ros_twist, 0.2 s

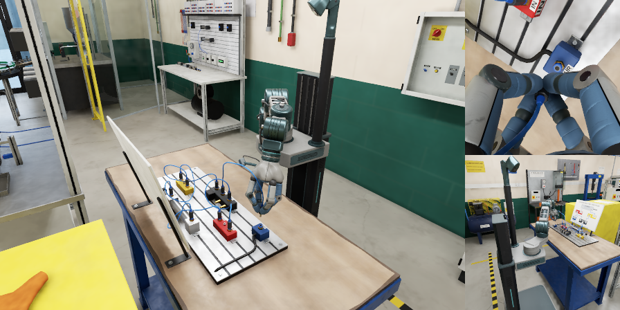R 573 554 128, 31 20 -93, -93 27 -25, 7, tips 0 -12 155, 13 0 157, 0 14 156, -13 0 156. Base. Camera 1053 1200 706, -45 -78 -43, -87 50 -1

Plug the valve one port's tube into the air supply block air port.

twist: {linear: {x: -0.001, y: 0.002, z: -0.052}, angular: {x: -0.09, y: 0.27, z: 0.00}}
gripper: {position: 0.000}
thumb: {thumb_x: 0.000, thumb_y: 0.000, thumb_z: 0.000}
index: {index_x: 0.000, index_y: 0.000, index_z: 0.000}
middle: {middle_x: 0.000, middle_y: 0.000, middle_z: 0.000}
ring: {ring_x: 0.000, ring_y: 0.000, ring_z: 0.000}
cmd_vel: {linear: {x: 0.000, y: 0.000}, angular: {z: 0.00}}
